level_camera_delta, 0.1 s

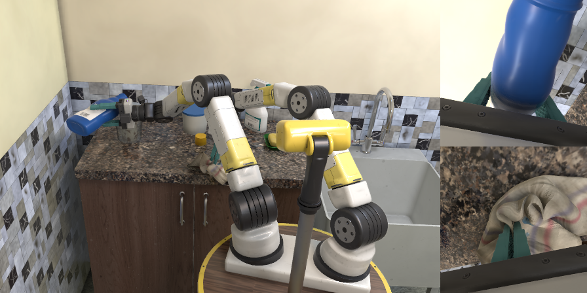R 8 926 1511, -26 96 -4, 94 24 -23, 4. L -449 766 1563, -100 7 -7, 6 99 9, 61. Camera 947, 2 49 87, 100 -4 0

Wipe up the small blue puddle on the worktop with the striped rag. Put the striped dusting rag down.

R529505497499500499497 L500499500500500500492
